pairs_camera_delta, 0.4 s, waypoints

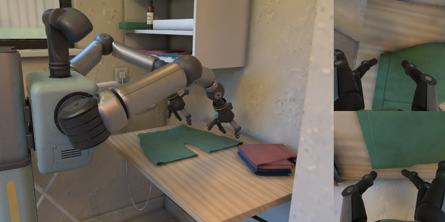R 283 98 1380, 37 76 53, -64 -21 74, 57, tips 0 -38 145, 23 103 129, 0 36 146, -23 103 129. L 87 46 1549, 39 76 52, 58 23 -78, 57, tips 0 38 145, 23 -100 131, 0 -36 147, -23 -100 131. Camera 499, 1 -97 -26

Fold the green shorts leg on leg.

R: position x=+4 y=+14 z=+10 rotation rx=+1.2 ry=-1.7 rz=+1.5 grip=-1 thumb thumb_x=+0 thumb_y=+0 thumb_z=+0 index index_x=+0 index_y=+0 index_z=+0 middle middle_x=+0 middle_y=+0 middle_z=+0 ring ring_x=+0 ring_y=+0 ring_z=+0 | L: position x=+13 y=+18 z=-4 rotation rx=+0.9 ry=+1.9 rz=+1.7 grip=+1 thumb thumb_x=+0 thumb_y=+0 thumb_z=+0 index index_x=+0 index_y=-3 index_z=-3 middle middle_x=+0 middle_y=+0 middle_z=+0 ring ring_x=+0 ring_y=-3 ring_z=-3
